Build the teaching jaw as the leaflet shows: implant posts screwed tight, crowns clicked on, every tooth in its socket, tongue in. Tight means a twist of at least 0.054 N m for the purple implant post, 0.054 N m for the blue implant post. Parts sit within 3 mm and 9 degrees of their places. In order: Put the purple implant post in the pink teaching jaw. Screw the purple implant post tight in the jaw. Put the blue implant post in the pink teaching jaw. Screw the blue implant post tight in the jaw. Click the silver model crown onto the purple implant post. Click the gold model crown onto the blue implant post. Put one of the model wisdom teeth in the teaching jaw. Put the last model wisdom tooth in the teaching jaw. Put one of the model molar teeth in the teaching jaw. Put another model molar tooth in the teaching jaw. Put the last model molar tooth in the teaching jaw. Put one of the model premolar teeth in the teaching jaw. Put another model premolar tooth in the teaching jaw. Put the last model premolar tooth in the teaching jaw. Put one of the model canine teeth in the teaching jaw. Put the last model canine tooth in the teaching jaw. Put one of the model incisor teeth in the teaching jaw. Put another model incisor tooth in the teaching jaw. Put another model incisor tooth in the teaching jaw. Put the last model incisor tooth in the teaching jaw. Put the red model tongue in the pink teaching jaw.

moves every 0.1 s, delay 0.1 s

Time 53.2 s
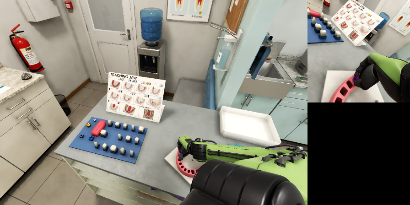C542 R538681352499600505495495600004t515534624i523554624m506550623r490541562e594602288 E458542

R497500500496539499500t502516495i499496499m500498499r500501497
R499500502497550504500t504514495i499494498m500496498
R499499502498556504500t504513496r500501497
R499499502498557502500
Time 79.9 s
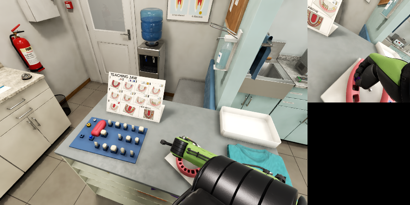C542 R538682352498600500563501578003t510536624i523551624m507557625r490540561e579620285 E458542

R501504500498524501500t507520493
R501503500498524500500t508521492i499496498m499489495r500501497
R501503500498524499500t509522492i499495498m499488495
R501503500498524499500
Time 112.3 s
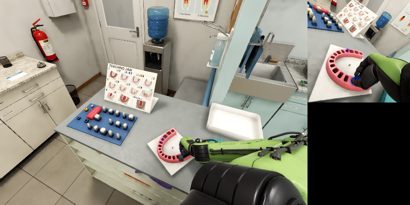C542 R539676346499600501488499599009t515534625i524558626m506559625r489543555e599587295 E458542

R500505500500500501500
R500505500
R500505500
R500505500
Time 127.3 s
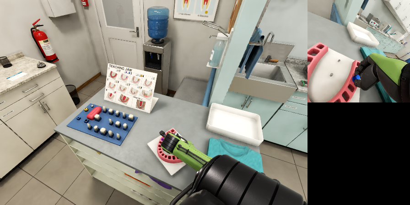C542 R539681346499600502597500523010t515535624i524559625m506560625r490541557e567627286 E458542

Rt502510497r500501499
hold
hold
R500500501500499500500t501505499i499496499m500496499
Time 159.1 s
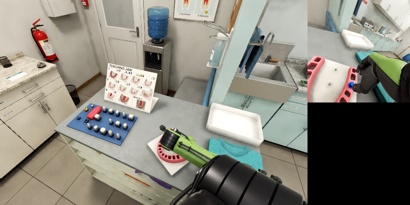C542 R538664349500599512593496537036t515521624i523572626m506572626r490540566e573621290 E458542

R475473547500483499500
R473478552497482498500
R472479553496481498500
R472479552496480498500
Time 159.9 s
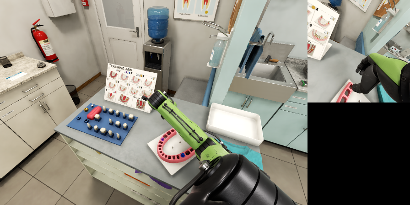C542 R516646390500600502561498579036t515521624i523572626m506572626r490540566e551619314 E458542

R471479550498478498500
R471479548498478498500
R474482541499480498500
R478485532500483498500
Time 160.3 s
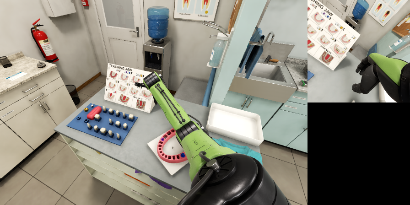C542 R503636413504600498530501595036t515521624i523572626m506572626r490540566e530608329 E458542

R487492517501490499500
R495497505
hold
hold
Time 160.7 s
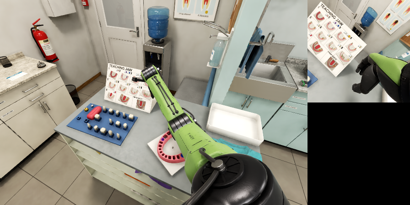C542 R500634418505600499521500598036t515521624i523572626m506572626r490540566e526605331 E458542

hold
hold
R499501500
hold
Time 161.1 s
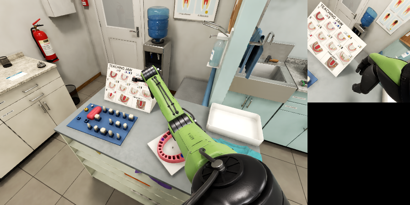C542 R500634418505600499522500598036t515521624i523572626m506572626r490540566e526605331 E458542

hold
hold
B502500503
B507500513
B515500527
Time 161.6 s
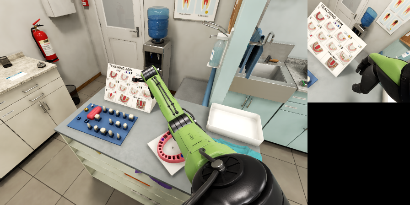C542 R499634418504600499522500598036t515521624i523572626m506572626r490540566e524605332 E458542

R496501501 B523501542
B529501554
B535502563
R498500500 B539502569
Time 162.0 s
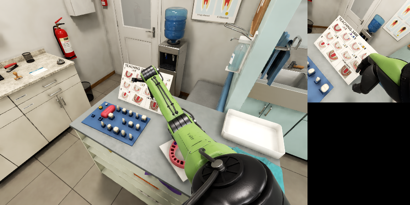C542 R499634418504600499521500598036t515521624i523572626m506572626r490540566e521605333 E458542

R498499499500500500500 B541503574
B541503575
B540503572
B537503566
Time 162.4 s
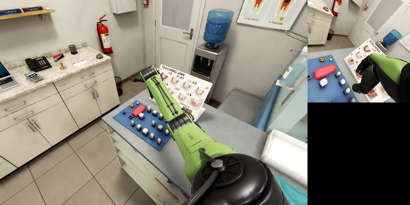C542 R498634418504600499521500598036t515521624i523572626m506572626r490540566e525605331 E458542

B533502559
B528502548
R503499498500500500500 B521501537
B513501523
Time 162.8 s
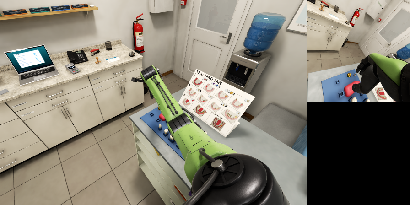C542 R499634418504600499521500598036t515521624i523572626m506572626r490540566e526605330 E458542

B507501508
R503498499 B509501492
B521500475
R500500502500500500500 B536499459
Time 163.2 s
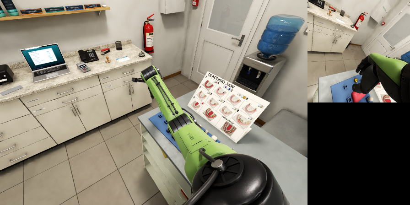C542 R499634418505600499522500598036t515521624i523572626m506572626r490540566e526605331 E458542

R497504505 B548498447
R497505505 B555497439
B557497436
B555497439
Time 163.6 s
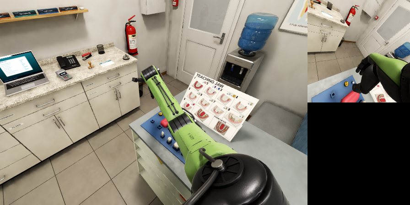C542 R500634418505600499522500598036t515521624i523572626m506572626r490540566e528605332 E458542

B547498447
B536499460
R500498498 B522499476
R500497497
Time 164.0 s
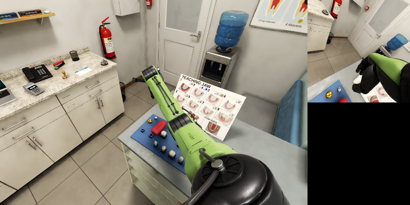C542 R500634418505600499522500598036t515521624i523572626m506572626r490540566e527605330 E458542

R501497496
hold
hold
hold
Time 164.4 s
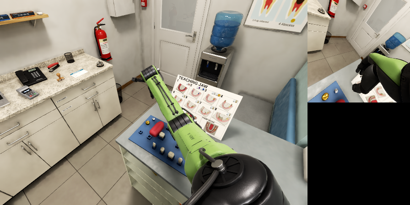C542 R499634418504600499522500598036t515521624i523572626m506572626r490540566e525605332 E458542

hold
hold
hold
hold
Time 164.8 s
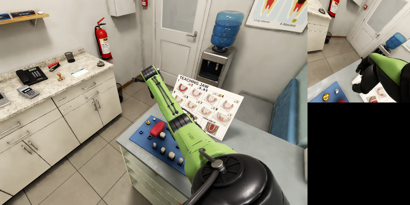C542 R499634418505600499522500598036t515521624i523572626m506572626r490540566e526605330 E458542

R500503500e500503500
R499510501e500509500
R499517500e500517500
R500522500e500522500
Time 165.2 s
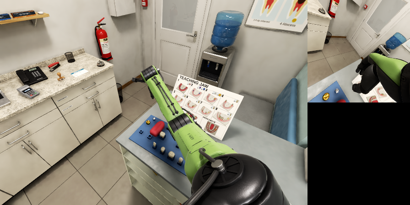C542 R499634418505600499522500598036t515521624i523572626m506572626r490540566e526605331 E458542

R500527500e500524499
R500526500e500523499
R499523499e500522499
R499520500e500521500
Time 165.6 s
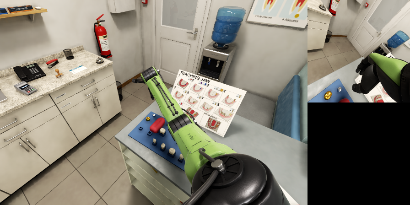C542 R499636418505600499521500598036t515521624i523572626m506572626r490540566e526605331 E458542

R500520500e500521500
R500520500e500521500
R500520500e500521500
R500520500e500521500
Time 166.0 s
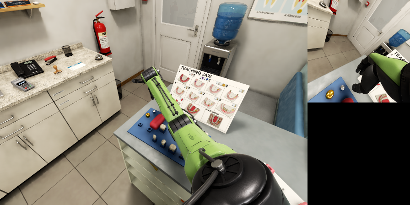C542 R499636418504600499521500598036t515521624i523572626m506572626r490540566e526606331 E458542

R500517500e500520501
R500510500e500515501
hold
hold
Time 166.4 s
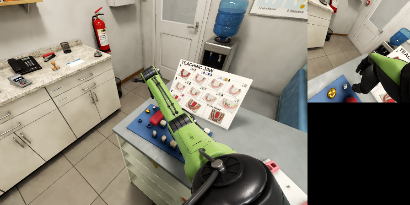C542 R499634418505600499522500598036t515521624i523572626m506572626r490540566e526605331 E458542

hold
hold
hold
R500524499500500501500
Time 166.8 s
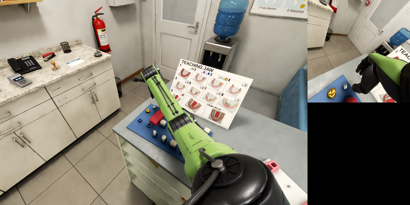C542 R499634418505600499522500598036t515521624i523572626m506572626r490540566e526605331 E458542

R501545498
R502551497501500502500
R501543499501500503500
R500526499
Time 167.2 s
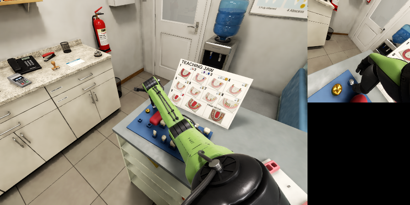C542 R500653417502600499522500598036t515521624i523572626m506572626r490540566e527610327 E458542

R500508499
hold
hold
R500500500
hold
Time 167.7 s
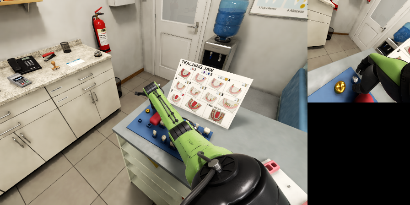C542 R500655417501600499522500598036t515521624i523572626m506572626r490540566e527611326 E458542

R500500500
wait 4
R500499500
hold
hold
R500500500500500500500
hold
R500505500
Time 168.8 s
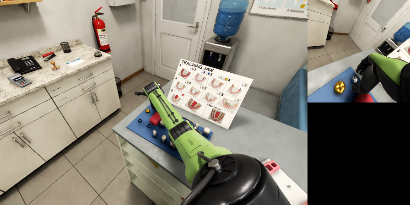C542 R500655417501600500522500598036t515521624i523572626m506572626r490540566e527611326 E458542

R500514500500500501500
R500516499
R500509499501500501500
R500502500
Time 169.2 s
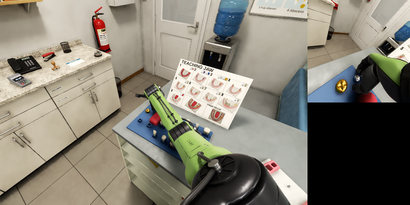C542 R500660417500600499522501598036t515521624i523572626m506572626r490540566e526611326 E458542

R500500500500500500500
hold
hold
hold
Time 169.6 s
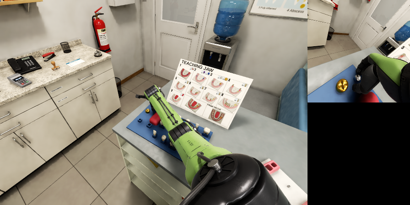C542 R500660417500600500522500598036t515521624i523572626m506572626r490540566e526611326 E458542

Rt500506500i500494500m500494500
hold
Rt500506500i500494500m500494500
Rt500505500i500493500m500494500
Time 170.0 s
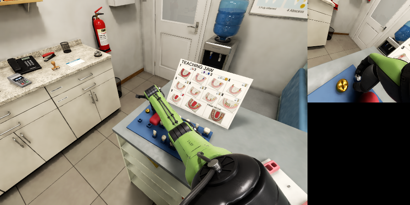C542 R500660417500600500522500598025t515527624i523566626m506566626r490540566e526611326 E458542

Rt500504500i500494500m500494500
Rt500504500i500493500m500494500
Rt500504500i500493499m500494499
Rt500503499i500497499m500498499
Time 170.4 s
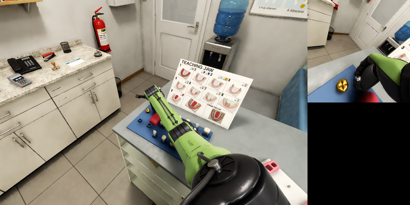C542 R500660417500600500522500598016t515530625i524560626m506561626r490540566e526611326 E458542

Rt501509497i499497498m500497498r500500499
Rt502515495i499495498m499495497r500500497
R500497500t502516495i499493498m499493497
R500491500t501514496r500500497
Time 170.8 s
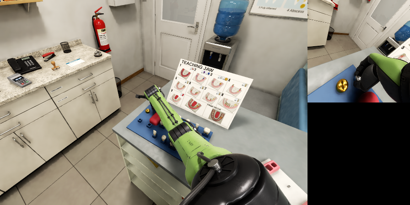C542 R500660417500600500522500598013t515532624i524560626m506560625r490540564e526611326 E458542

R500482500500500499500i498492497r500500497
R499474500500500498500
R499467500499500498500r500501497
R499461500499500498500
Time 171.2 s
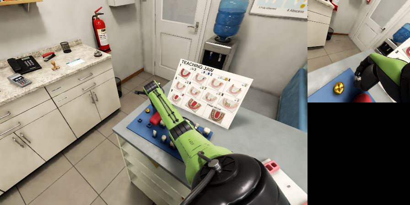C542 R500651417502600500522500598013t515532624i523559625m506560625r490540561e527610327 E458542

R500460500500500498500r500501497
R500464500500500498500
R500475499
R500488500r500501498
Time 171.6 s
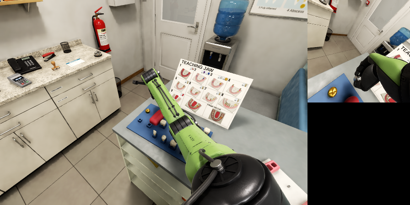C542 R500634417505600500522499598013t515532624i523559625m506560625r490542557e527606330 E458542

hold
hold
hold
R480500494499494500500
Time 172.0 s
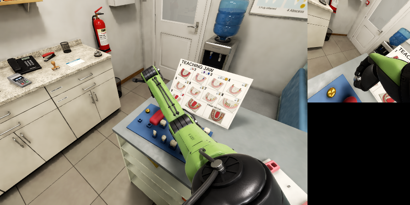C542 R500634417505600499522499598013t515532624i523559625m506560625r490543556e527605330 E458542

R460500489498488501500
R448500486498484501500
R444500484498482501500
R442500482499482501500
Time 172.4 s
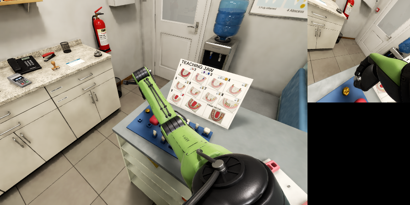C542 R483634413504600498503502600013t515532624i523559625m506560625r490543556e519606329 E458542

R442500481499482502500
R442500480500482502500
R441500479500482502500
R443500478500482502500
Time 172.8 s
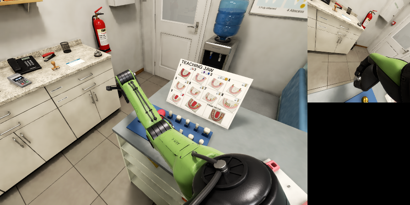C542 R455634403502600498473503596013t515532624i523559625m506560625r490543556e502607324 E458542

R446500478501483502500
R453500480501485502500
R463499483501488501500
R479500490501493501500
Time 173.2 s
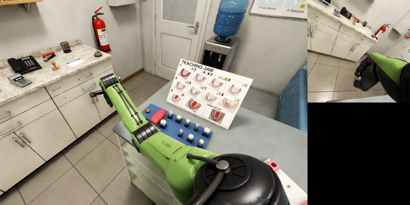C542 R435634395501600500452501588013t515532624i523559625m506560625r490543556e492606320 E458542

R492500496
hold
hold
hold
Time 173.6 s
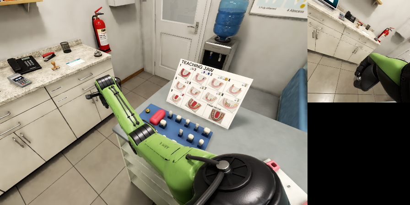C542 R433634394501600500450500587013t515532624i523559625m506560625r490543556e491606319 E458542

B496500494
B488500484
B479501470
R504497499 B472501456
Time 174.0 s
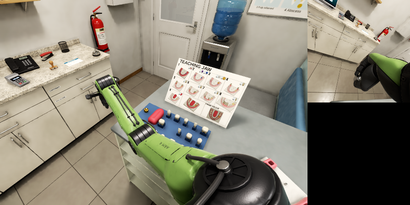C542 R434635394501600500450501587013t515532624i523559625m506560625r490543556e490606319 E458542

B464502444
B457503434
R501499499 B451504426
B447505421
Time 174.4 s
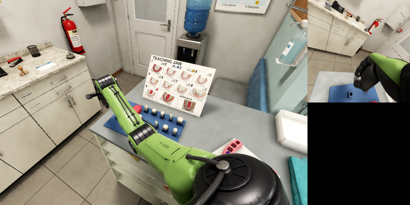C542 R434634394501600500450500587013t515532624i523559625m506560625r490543556e487606320 E458542

B443506418
R501499499500501500500 B441507416
B440507417
B439507420
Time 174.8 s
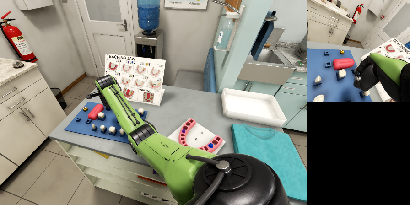C542 R434634394501600500451500587013t515532624i523559625m506560625r490543556e491606319 E458542

B440506424
B444506429
B448505434
Rt500514496r500501500 B453505442
